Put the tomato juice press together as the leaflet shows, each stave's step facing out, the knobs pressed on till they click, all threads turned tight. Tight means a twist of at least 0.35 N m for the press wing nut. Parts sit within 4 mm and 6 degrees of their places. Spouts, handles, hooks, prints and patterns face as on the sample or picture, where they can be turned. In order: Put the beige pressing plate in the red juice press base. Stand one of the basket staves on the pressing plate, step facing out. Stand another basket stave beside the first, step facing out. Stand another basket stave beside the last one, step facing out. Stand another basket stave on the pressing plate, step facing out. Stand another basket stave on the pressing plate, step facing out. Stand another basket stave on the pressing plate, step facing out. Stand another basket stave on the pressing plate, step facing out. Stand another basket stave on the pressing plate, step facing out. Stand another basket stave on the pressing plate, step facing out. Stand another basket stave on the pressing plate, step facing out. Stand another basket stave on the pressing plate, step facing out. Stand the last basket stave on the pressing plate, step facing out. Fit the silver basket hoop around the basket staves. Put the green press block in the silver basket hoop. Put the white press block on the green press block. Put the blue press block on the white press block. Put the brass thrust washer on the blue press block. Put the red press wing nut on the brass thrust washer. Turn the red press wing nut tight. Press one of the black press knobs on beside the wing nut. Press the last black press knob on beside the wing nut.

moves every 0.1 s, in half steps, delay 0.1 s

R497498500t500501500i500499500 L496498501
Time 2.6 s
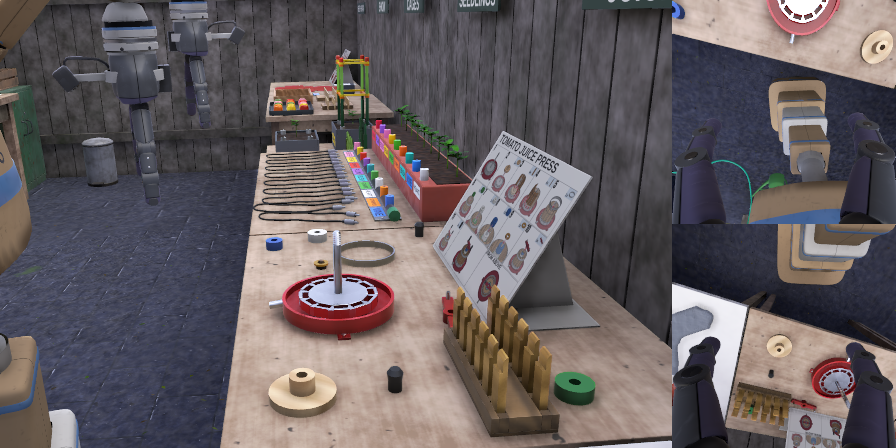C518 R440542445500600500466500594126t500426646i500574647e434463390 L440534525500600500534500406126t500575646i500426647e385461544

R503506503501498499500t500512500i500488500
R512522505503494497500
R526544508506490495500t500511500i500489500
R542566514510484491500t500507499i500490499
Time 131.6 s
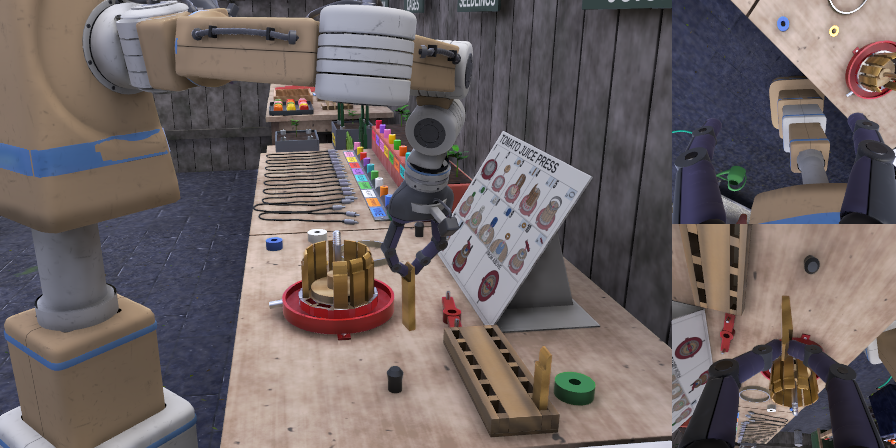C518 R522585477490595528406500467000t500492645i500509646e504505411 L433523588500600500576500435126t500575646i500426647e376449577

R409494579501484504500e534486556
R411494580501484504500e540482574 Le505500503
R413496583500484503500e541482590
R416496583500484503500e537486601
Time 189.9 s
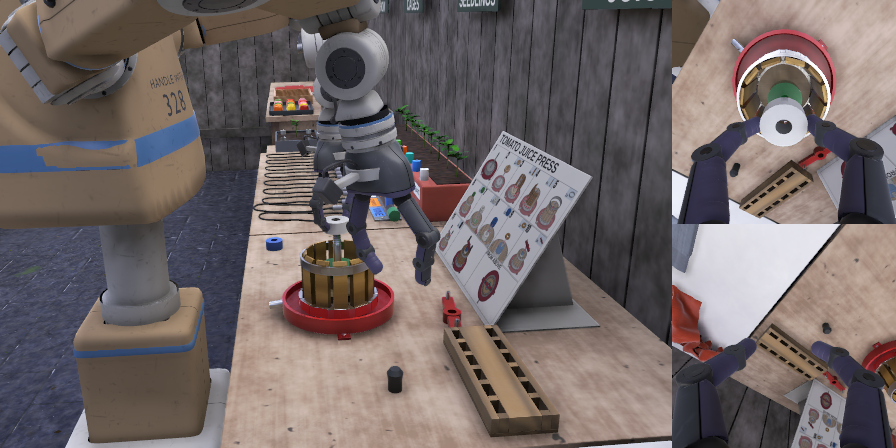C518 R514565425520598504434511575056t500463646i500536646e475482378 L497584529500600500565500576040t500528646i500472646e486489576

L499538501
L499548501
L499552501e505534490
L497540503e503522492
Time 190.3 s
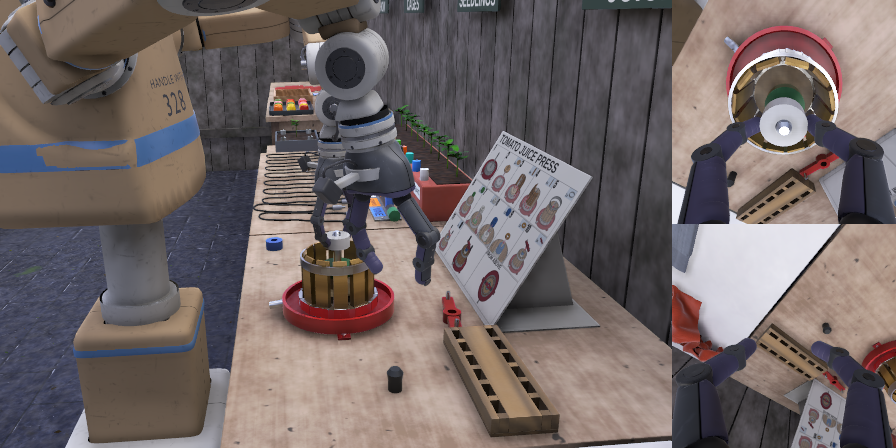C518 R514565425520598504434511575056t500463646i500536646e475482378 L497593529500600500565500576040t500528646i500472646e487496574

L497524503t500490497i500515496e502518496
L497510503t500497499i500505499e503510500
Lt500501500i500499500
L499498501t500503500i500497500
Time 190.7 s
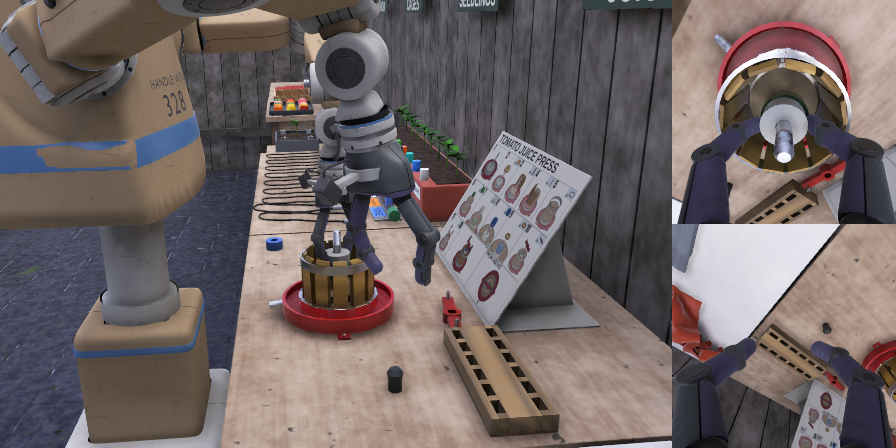C518 R514565425520598504434511575056t500463646i500536646e475482378 L497599529500600500565500576040t500529646i500472646e487500573

Lt500503500i500497500
hold
Li500498500
Lt500501500
Lt500501500
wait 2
L497480503
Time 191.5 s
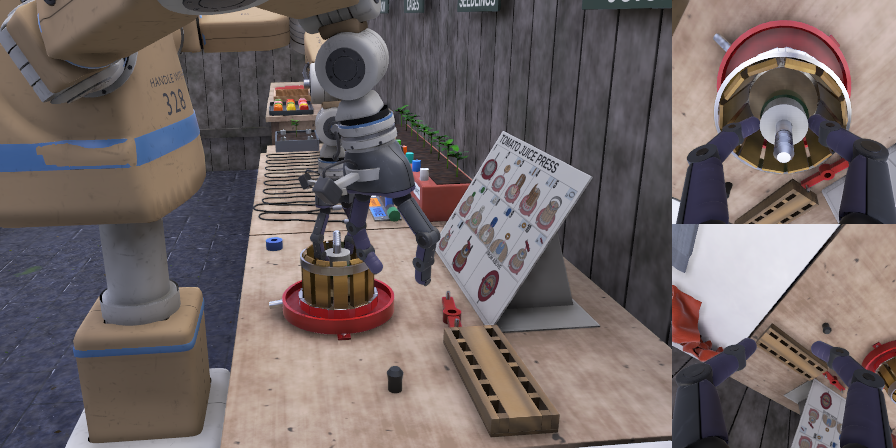C518 R514565425520598504434511575056t500463646i500536646e475482378 L497600529500600500565500576049t500533646i500468646e487500573

L496462504500498500500t500502500i500498500
L492448512500494500500
L488444522500488500500
L481456536500484500500
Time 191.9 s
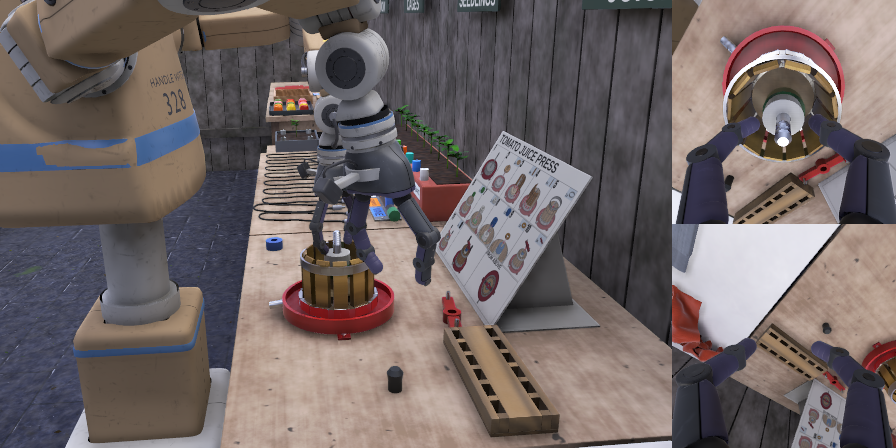C518 R514565425520598504434511575056t500463646i500536646e475482378 L497593530500600500563500577051t500534646i500467646e486495575

L476472551500482500500
L470492568500478500500
L463510582500474500500
L457522593501470501500e471512585
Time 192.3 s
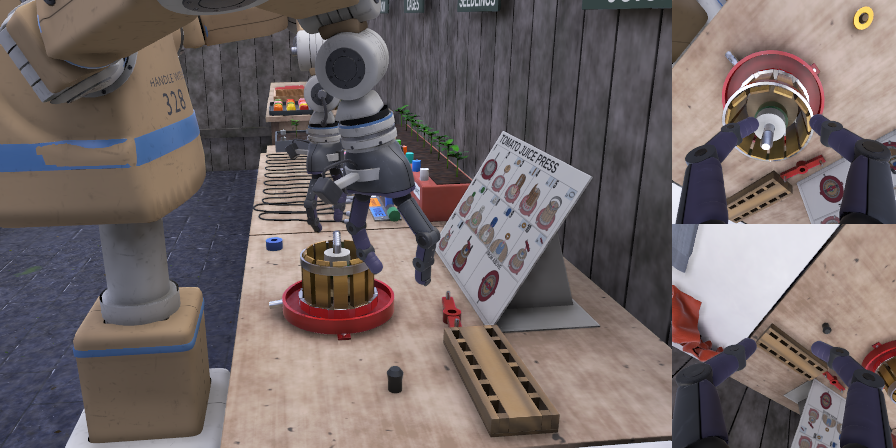C518 R514565425520598504434511575056t500463646i500536646e475482378 L492587541501600500552500586052t500535645i500466646e484491587

L452526602501468501500e461512589
L452524602500468500500
L451526604500466500500
L452526605500466500500
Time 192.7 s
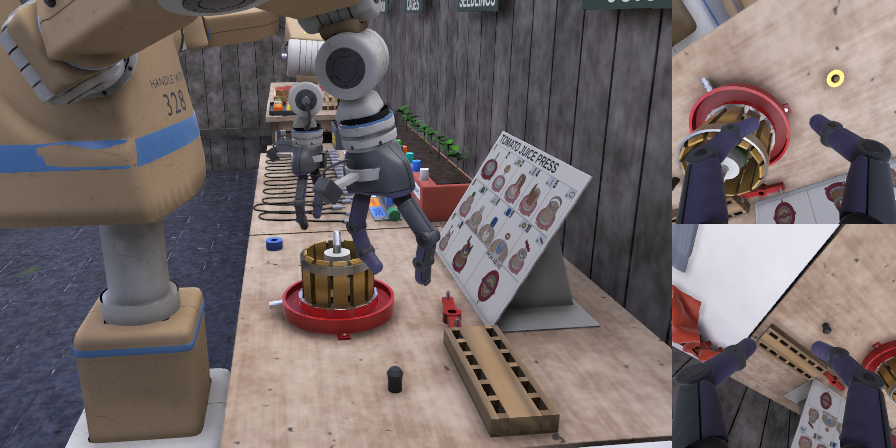C518 R514565425520598504434511575056t500463646i500536646e475482378 L483592562501600500530500595052t500535645i500466646e475495607

L452526605501466501500
L451526604501466501500
L454526601500468500500e393528575
L454526601500468500500e388526561
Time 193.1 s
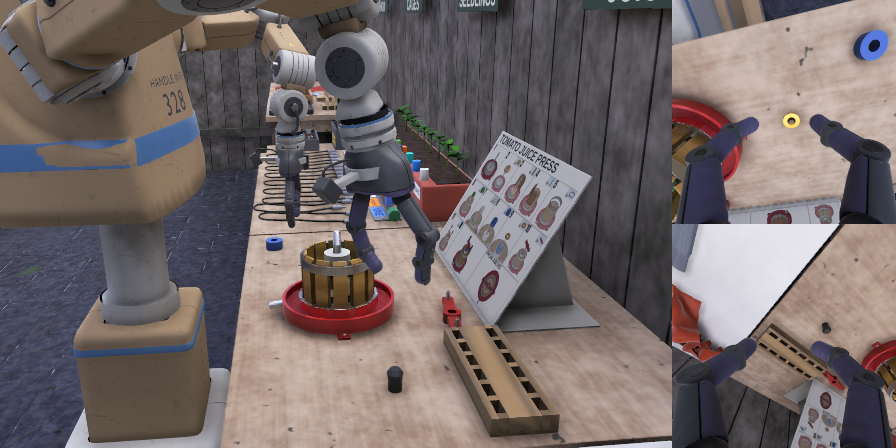C518 R514565425520598504434511575056t500463646i500536646e475482378 L473598585500600500505500600052t500535645i500466646e457500627

L452526602501466499500e381530548
L455524597501468499500
L460522584501472501500
L470530565501474501500
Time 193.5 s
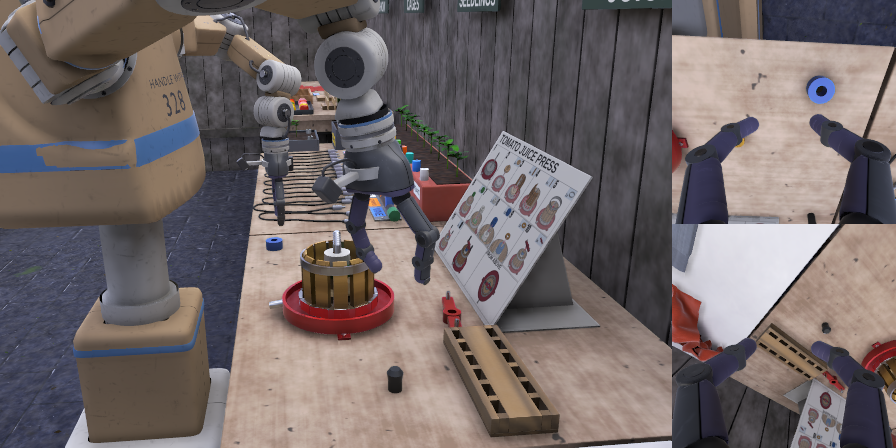C518 R514565425520598504434511575056t500463646i500536646e475482378 L464604606501600499481501598052t500535645i500466646e431506639

L479540546501480499500
L487540525501488499500
L494534508
L499518501
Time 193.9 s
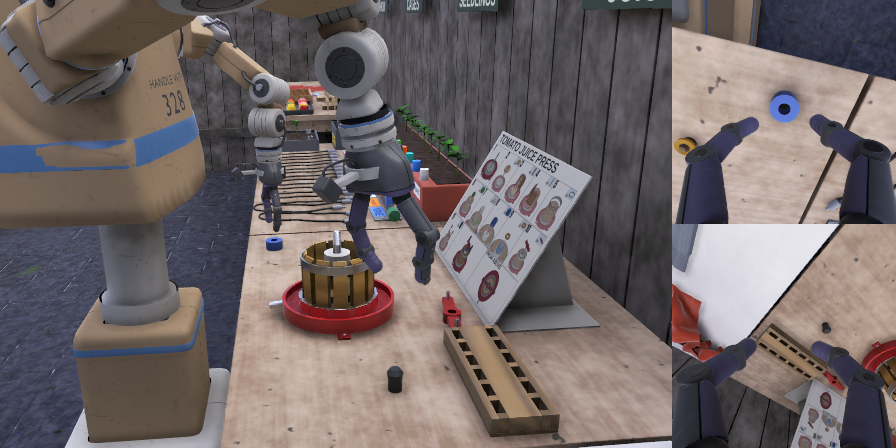C518 R514565425520598504434511575056t500463646i500536646e475482378 L459613617500600500467500594052t500535645i500466646e424508640

L499504499
hold
hold
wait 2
L499498496
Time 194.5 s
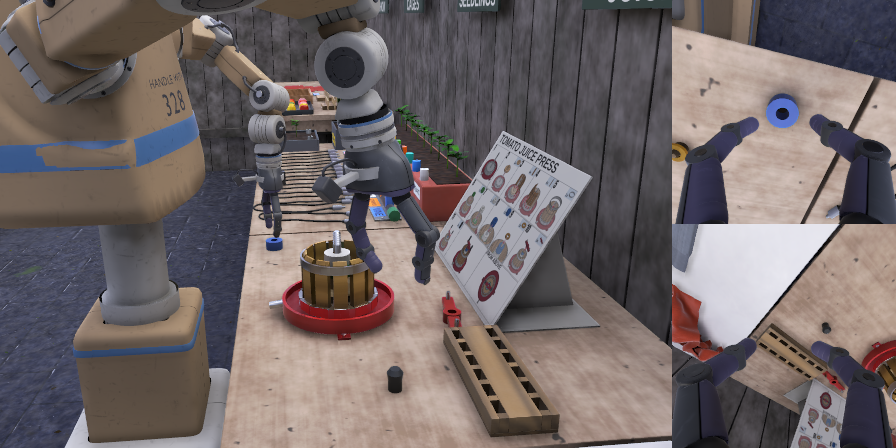C518 R514565425520598504434511575056t500463646i500536646e475482378 L459616618500600500466500594052t500535645i500466646e425508640

hold
L499496496
hold
hold
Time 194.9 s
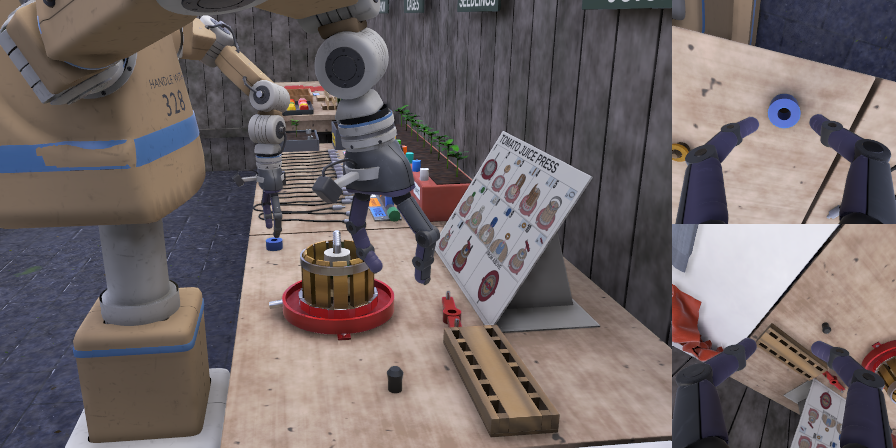C518 R514565425520598504434511575056t500463646i500536646e475482378 L459615617500600500466500594052t500535645i500466646e425509640

hold
L500506500
L500516500
L497524500
L499528499t500496500i500505500
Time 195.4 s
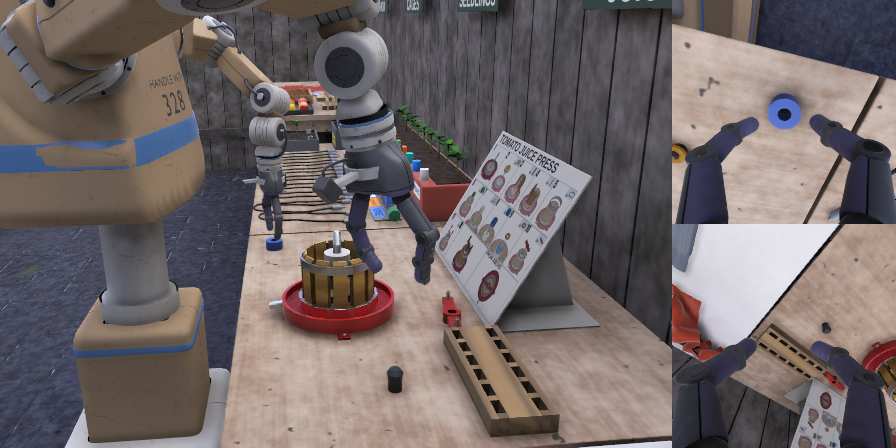C518 R514565425520598504434511575056t500463646i500536646e475482378 L459617617500600500466500594052t500535645i500466646e427509639

L500526500
L500520500t500496500
L499508499t500496500i500504500
Lt500496500i500504500
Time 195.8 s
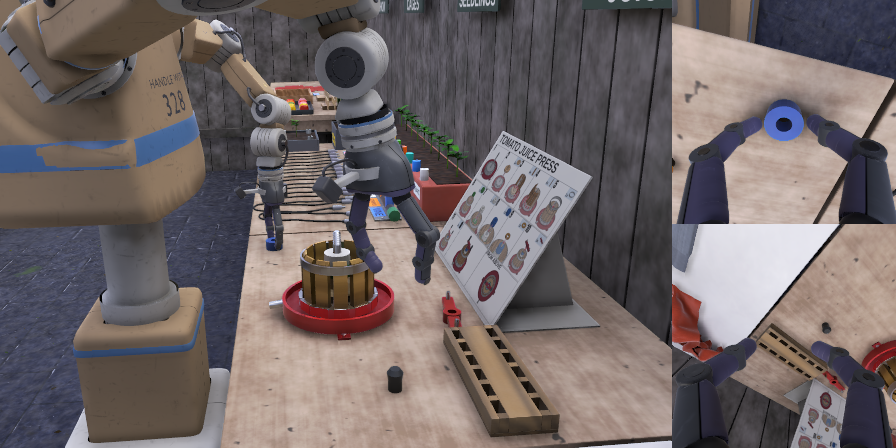C518 R514565425520598504434511575056t500463646i500536646e475482378 L460623617500600500466500594045t500531646i500470646e430512638

Lt500496500i500504500
Lt500496500i500504500
Lt500496500i500504500
Lt500496500i500504500
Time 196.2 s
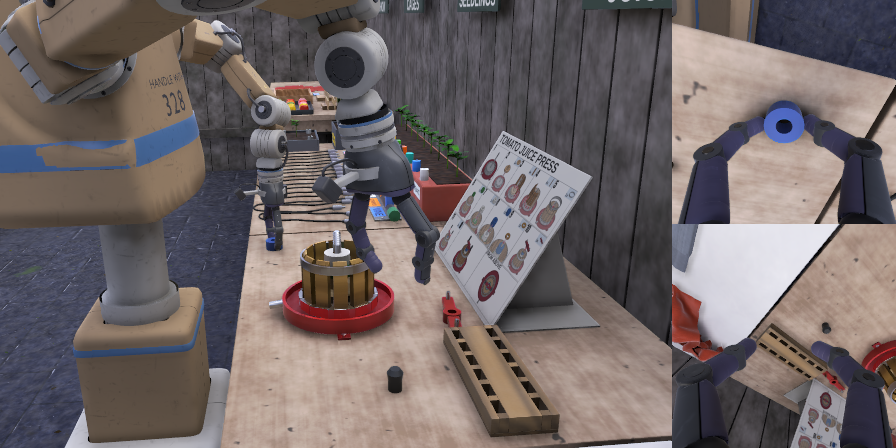C518 R514565425520598504434511575056t500463646i500536646e475482378 L459624617500600500466500594036t500526646i500474646e430512638

Lt500498500i500505499
Lt500493498i500512496
Lt500488496i500519493
Li500519494
Lt500487496i500519494
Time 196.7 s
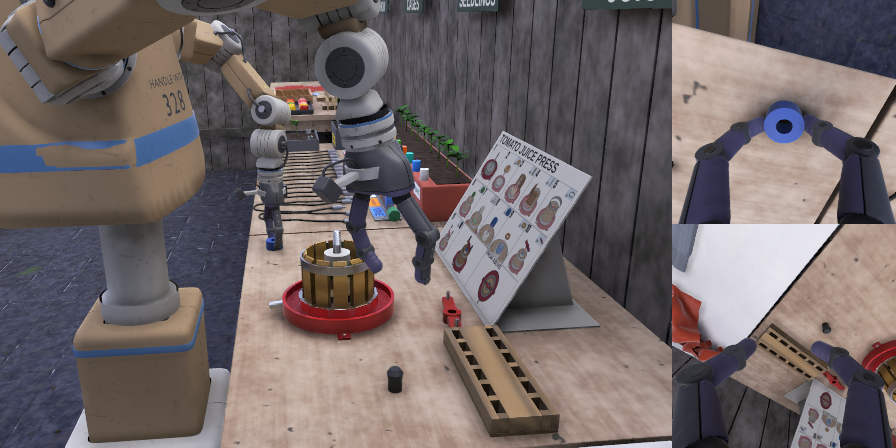C518 R514565425520598504434511575056t500463646i500536646e475482378 L459624617500600500466500594032t500525646i500476646e430512638

hold
hold
L499480499
L499460496
L504448486500506500500
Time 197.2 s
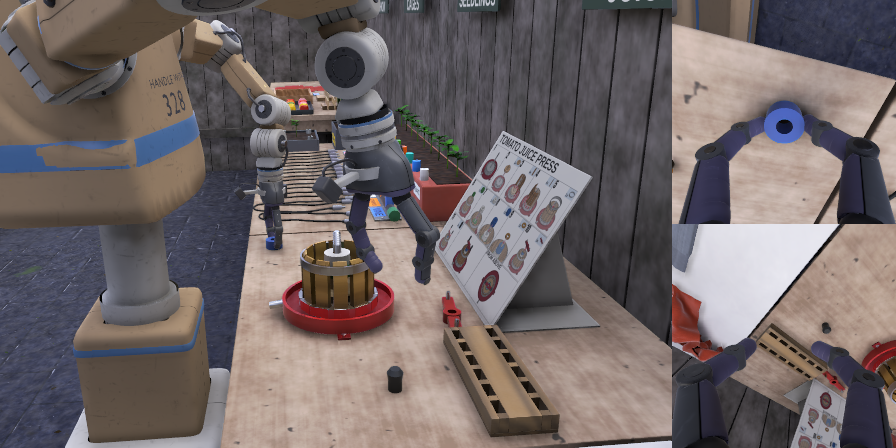C518 R514565425520598504434511575056t500463646i500536646e475482378 L459622617500600500466500594032t500525646i500476646e429511639

L510444472500514500500
L523444447500520500500
L531448424501526501500
L537448410501530501500
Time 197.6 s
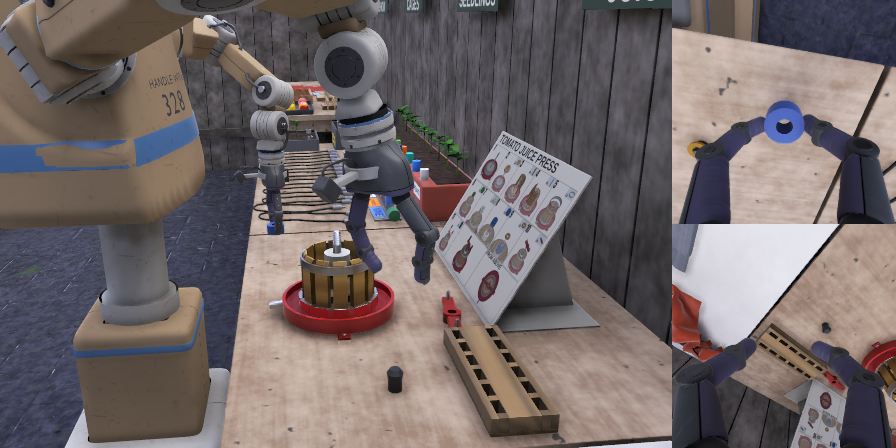C518 R514565425520598504434511575056t500463646i500536646e475482378 L462611611501600500475501597032t500525646i500476646e429508639

L540446404500532500500
L541444399500532500500
L541444399499532501500
Re501498501 L539446400499532501500e603462432
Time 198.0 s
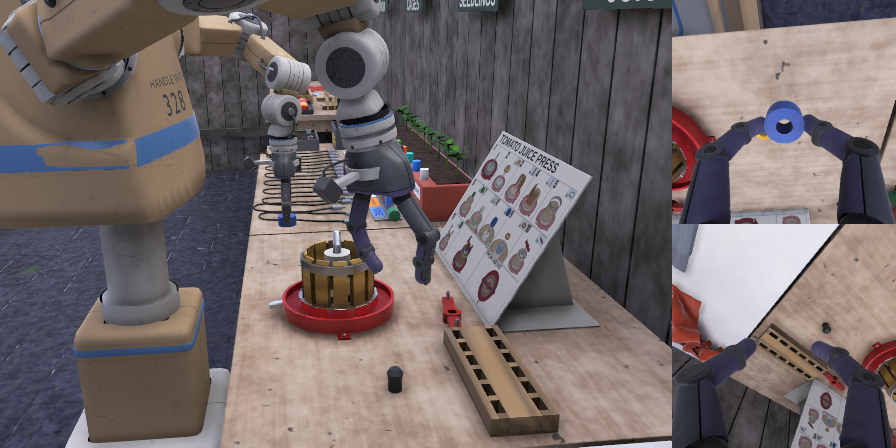C518 R514565425520598504434511575056t500463646i500536646e475482378 L471600590501600500499500600032t500525646i500476646e449506632

L541444399500534500500e601444418
L541446402500532500500e585442412
L541444402499532501500e570436405
L541444399499534501500e557442408
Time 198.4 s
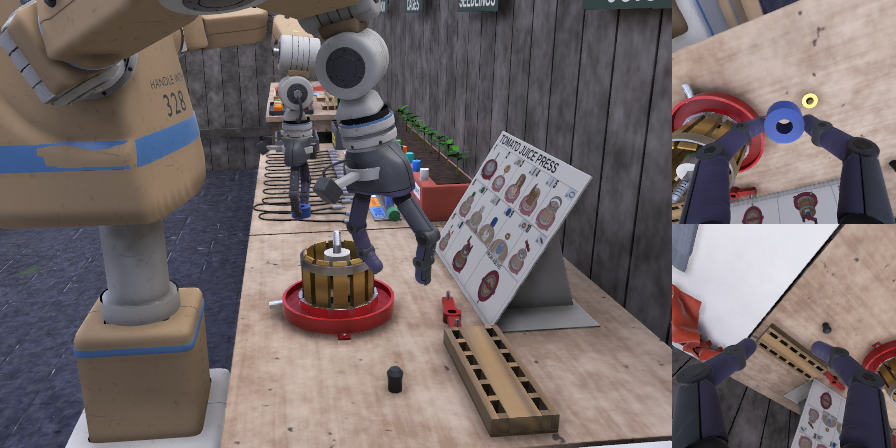C518 R514565425520598504434511575056t500463646i500536646e475482378 L480589569501600501523499597032t500525646i500476646e469496615

L539446403500532500500e544456409
L539448406500532500500
L536452411497530500500e523460418
L531470424497524500500e515464424
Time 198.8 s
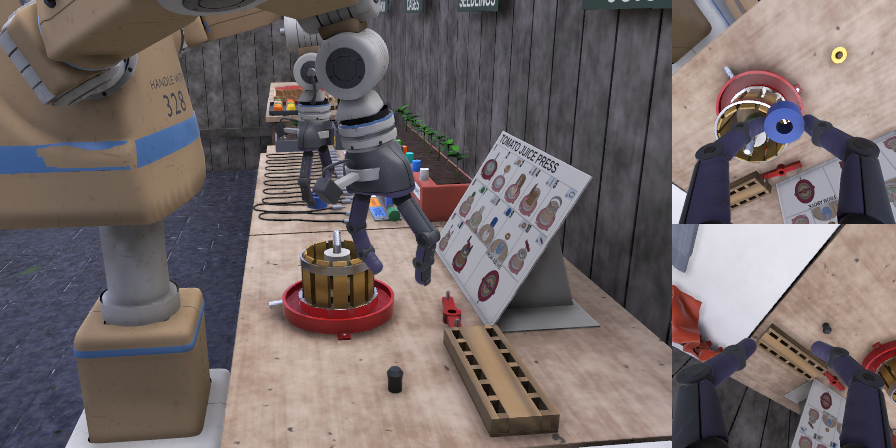C518 R514565425520598504434511575056t500463646i500536646e475482378 L489577547500600501546499589032t500525646i500476646e480484594

L526490436499520499500e514482431
L520516450499518499500
L516534461499518499500
L511542477499512499500
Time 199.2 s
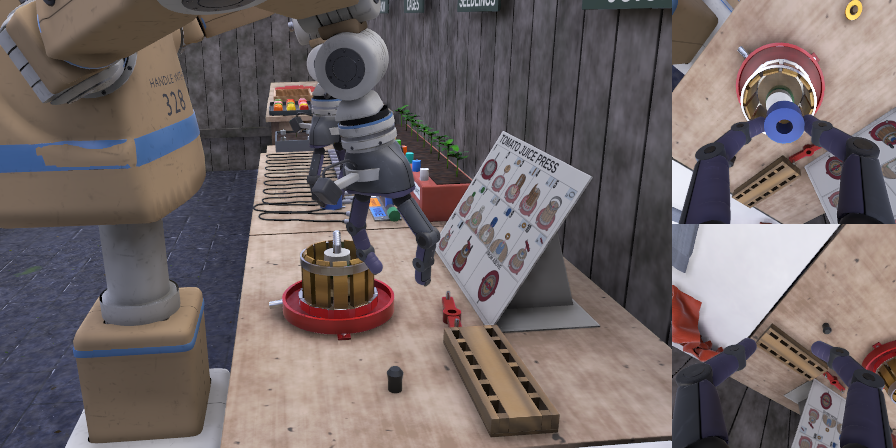C518 R514565425520598504434511575056t500463646i500536646e475481378 L495575532500600500560500580032t500525646i500476646e483480579

L503536492499504499500
L499522499
hold
hold
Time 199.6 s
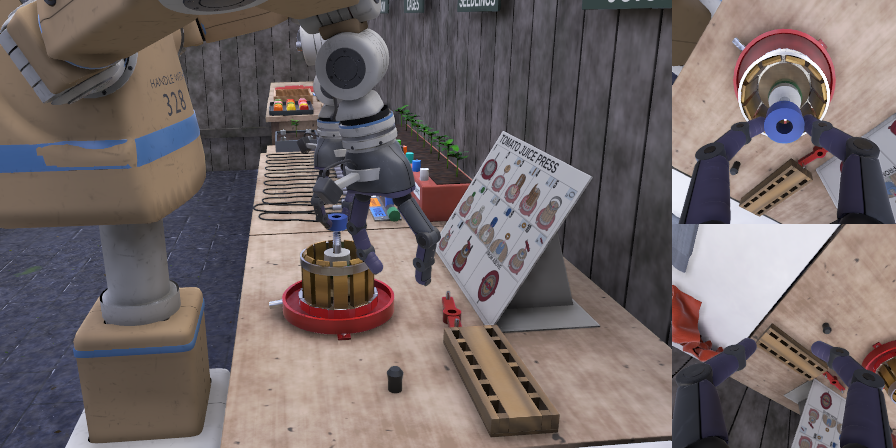C518 R514565425520598504434511575056t500463646i500536646e475481378 L497583529500600500564500576032t500525646i500476646e485486574

hold
hold
L497498503
L495498507
hold
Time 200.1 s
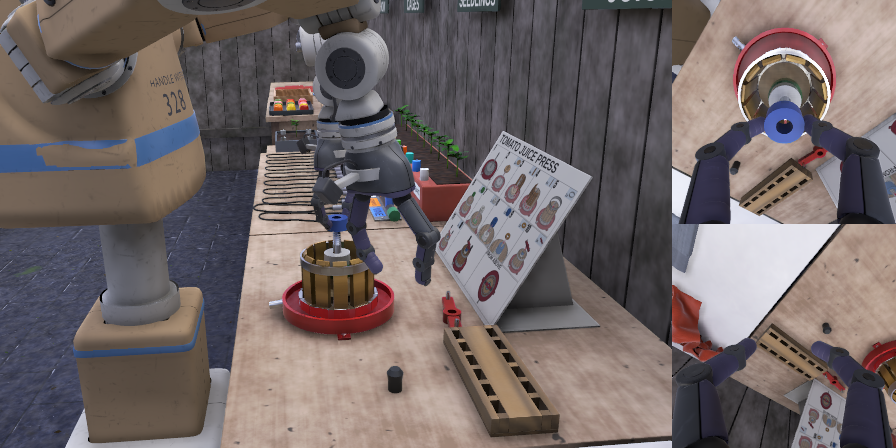C518 R514565425520598504434511575056t500463646i500536646e475481378 L497583529500600500564500577032t500525646i500476646e485486574

hold
hold
L499500501
L499504501
L499508501
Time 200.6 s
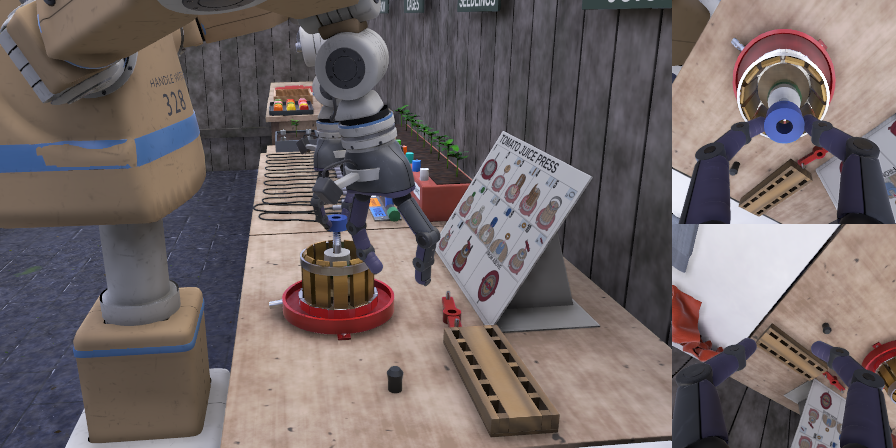C518 R514565425520598504434511575056t500463646i500536646e475481378 L497583529500600500564500577032t500525646i500476646e485486575

L496512501
L496518501
L497524503
L499530501
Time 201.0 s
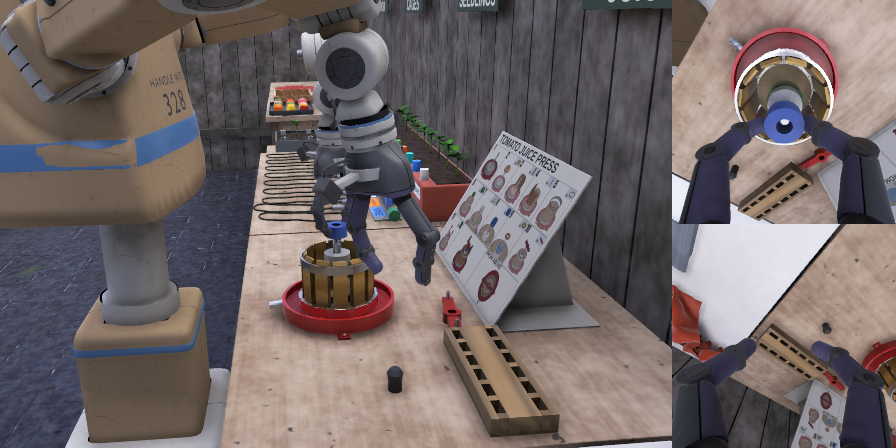C518 R514565425520598504434511575056t500463646i500536646e475481378 L497587529500600500564500576032t500525646i500476646e486489574

L499534501
L497526503
L497516503t500490497i500514497
L497508503t500497499i500505499
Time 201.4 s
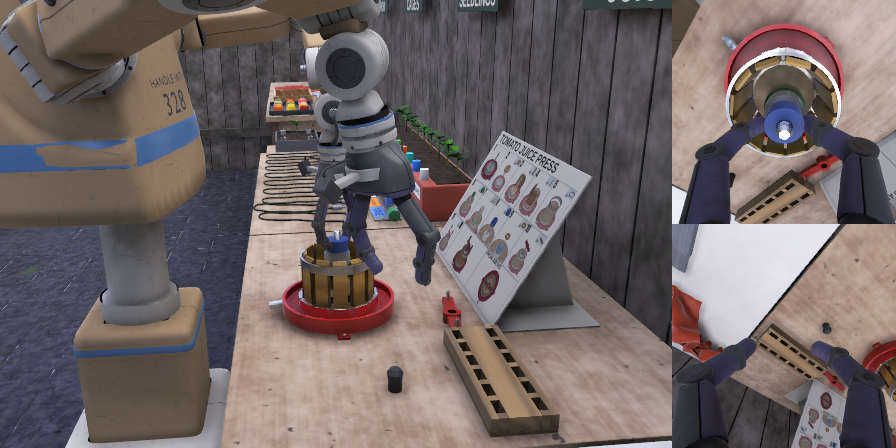C518 R514565425520598504434511575056t500463646i500536646e475481378 L497593529500600500564500577032t500525646i500476646e487494573

Lt500501500i500499500
Lt500503500i500497500
Lt500505500i500495500
hold
hold
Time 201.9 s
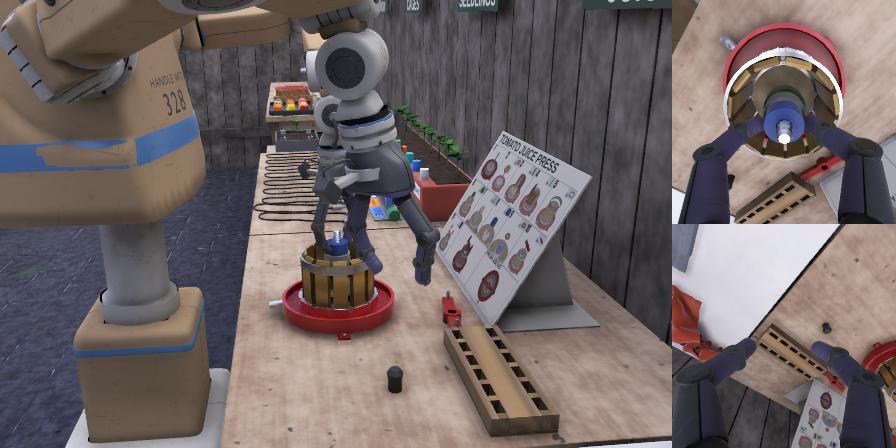C518 R514565425520598504434511575056t500463646i500536646e475481378 L497594529500600500564500577040t500529646i500472646e487495573

Li500498500
Lt500501500
hold
Li500499500
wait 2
L497480503
L496462504
L494450514500496500500
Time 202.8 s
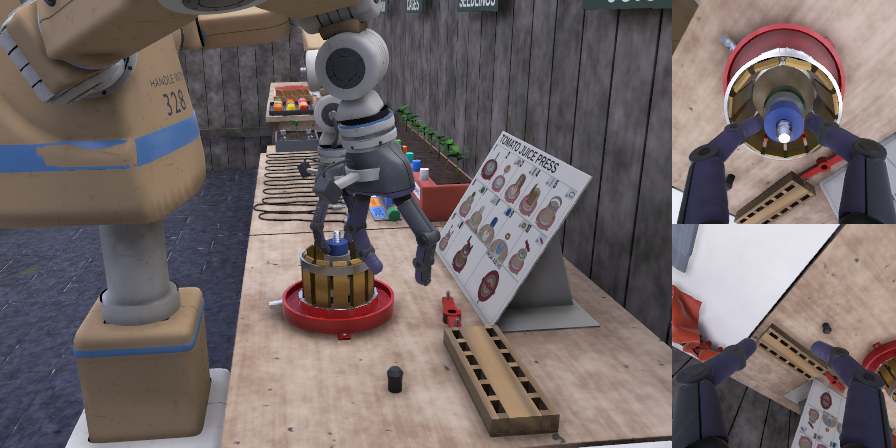C518 R514565425520598504434511575056t500463646i500536646e475481378 L497593529500600500564500577045t500531646i500469646e486494574

L493446525500490500500e489458526
L491456543500488500500
L489474556500486500500
L487500566501484501500
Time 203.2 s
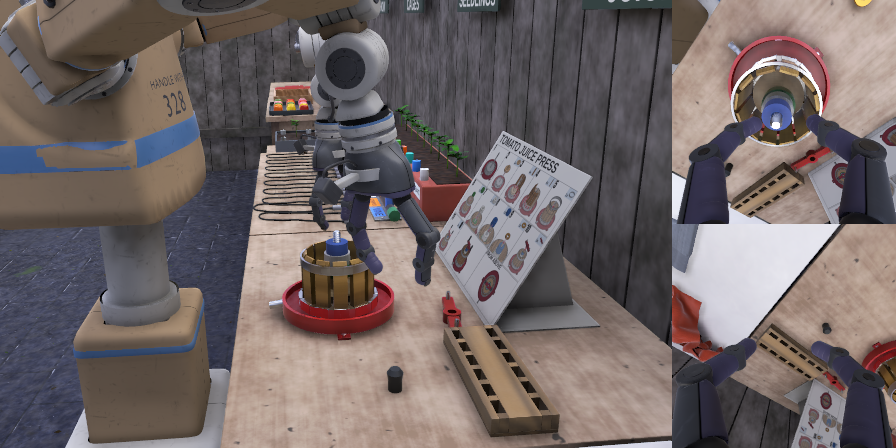C518 R514565425520598504434511575056t500463646i500536646e475482378 L496583534501600500560500580045t500531646i500469646e484486580

L485524573501482501500
L483544583500480500500
L482556591500476500500
L481562598500474500500t500499500
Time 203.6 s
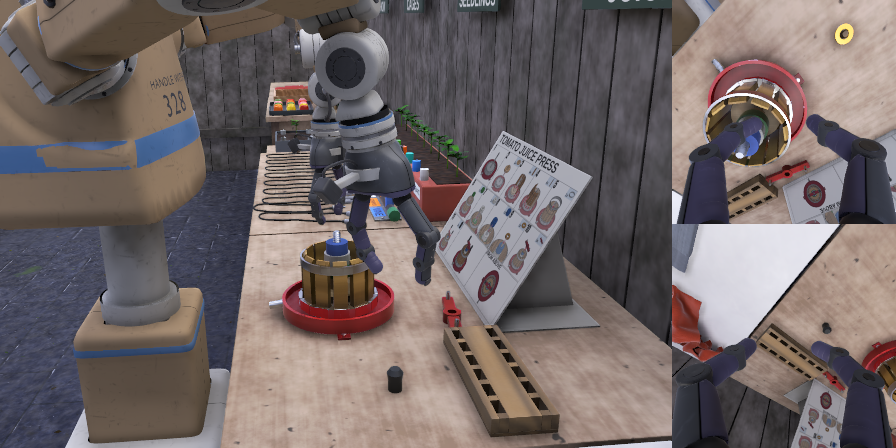C518 R514565425520598504434511575056t500463646i500536646e475482378 L494587550500600500548500587045t500531646i500469646e481489594

L479562597500474500500
L479564597500474500500
L481562590500476500500
L485556573501480499500e458548552
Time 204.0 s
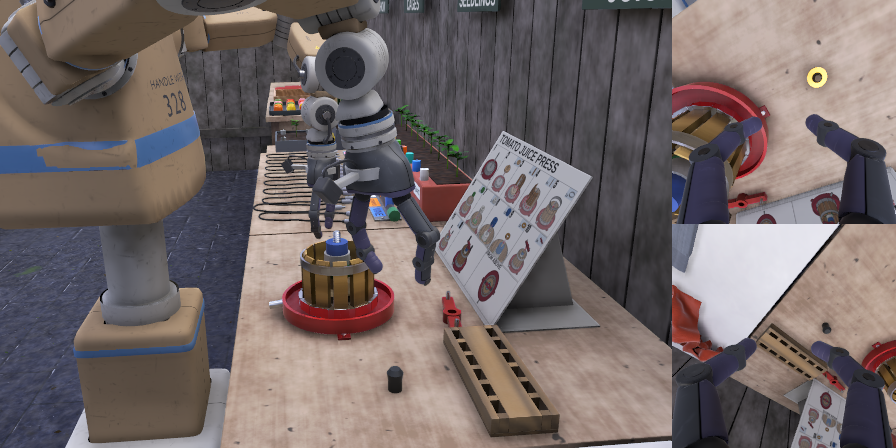C518 R514565425520598504434511575056t500463646i500536646e475482378 L490602571500600500530500595045t500530646i500469646e473499611

L489550556501484499500e463550539
L493542531501490499500e482542513
L495536512
L499522501
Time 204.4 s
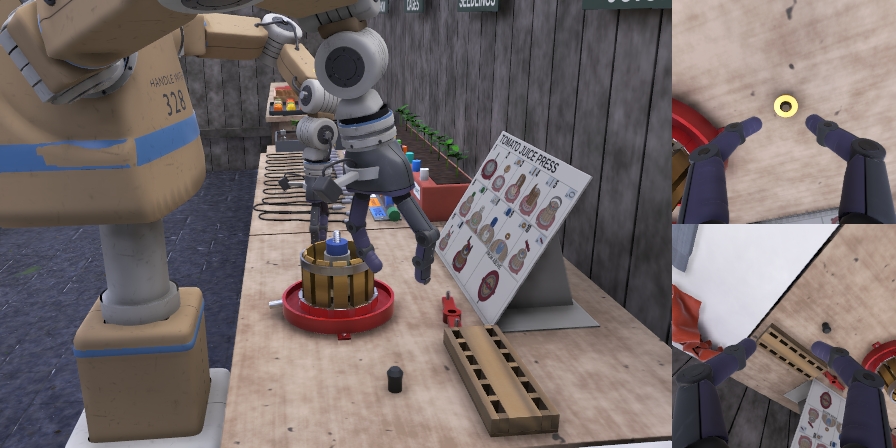C518 R514565425520598504434511575056t500463646i500536646e475481378 L488613584500600500518500598045t500530646i500469646e465509619

hold
hold
L497496500
hold
hold
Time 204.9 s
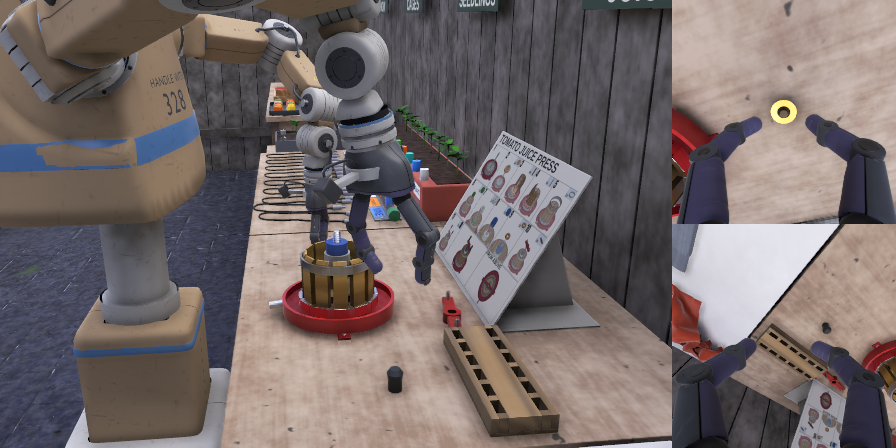C518 R514565425520598504434511575056t500463646i500536646e475481378 L488616584500600500518500598044t500530646i500469646e465511619

L499498499
L499498496
hold
L497496500
hold
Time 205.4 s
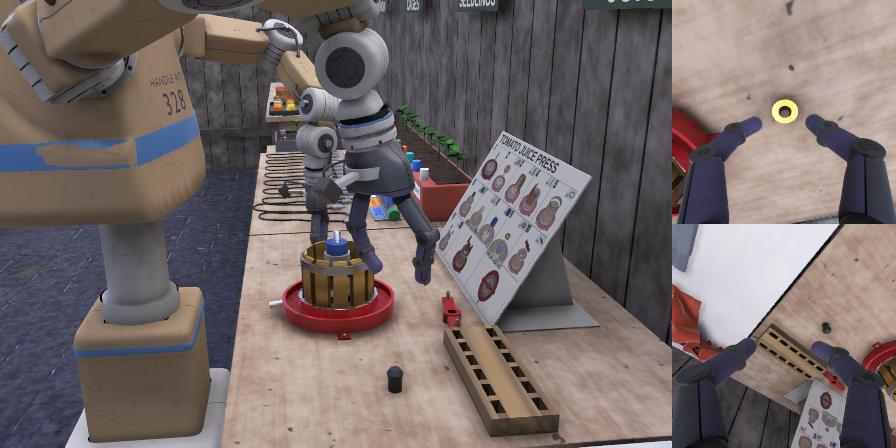C518 R514565425520598504434511575056t500463646i500536646e475481378 L488616583500600500518500598044t500530646i500469646e466511619

hold
L499506501
L499516501
L500526500
L499530501t500496500i500505500
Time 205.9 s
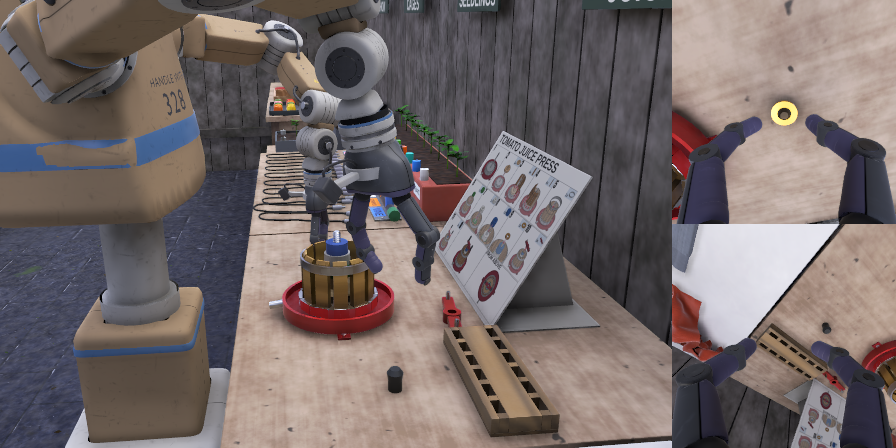C518 R514565425520598504434511575056t500463646i500536646e475481378 L488618584500600500518500598044t500530646i500469646e466513618

L499526501
L499518501t500496500
L497508500t500496500i500505500
Lt500496500i500505500
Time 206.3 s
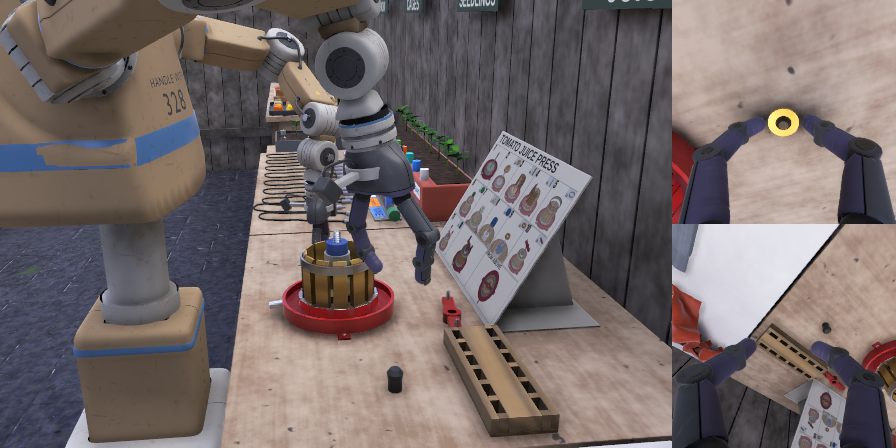C518 R514565425520598504434511575056t500463646i500536646e475481378 L488624584500600500518500598037t500527646i500474646e466516617

Lt500496500
Lt500496500i500505500
Lt500496500i500505500
Lt500498500i500504499
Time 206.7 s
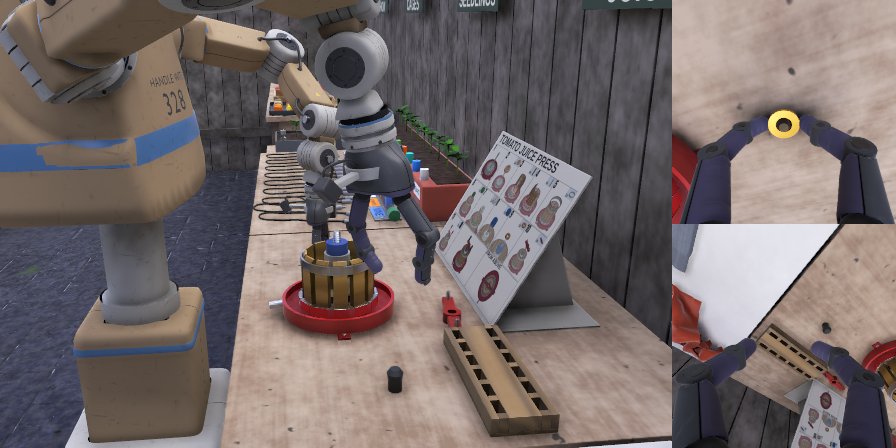C518 R514565425520598504434511575056t500463646i500536646e475481378 L488625584500600500518500598029t500523646i500478647e466517617

L500494500t500495498i500510497
L499482501t500490496i500515494
L499466499i500515494
L499450490500502500500t500489496i500516494
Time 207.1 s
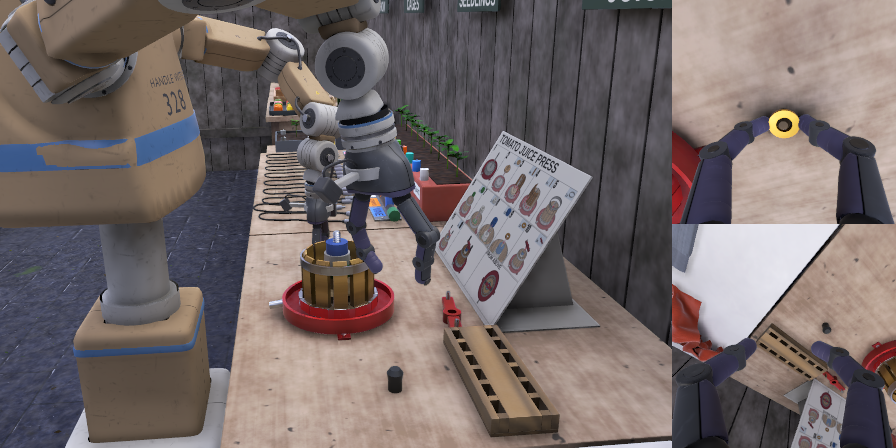C518 R514565425520598504434511575056t500463646i500536646e475481378 L488623584500600500518500598026t500522646i500479646e466516617

L501438480500506500500
L505434461500512500500e524460481
L509432441500518500500
L511428426499522501500
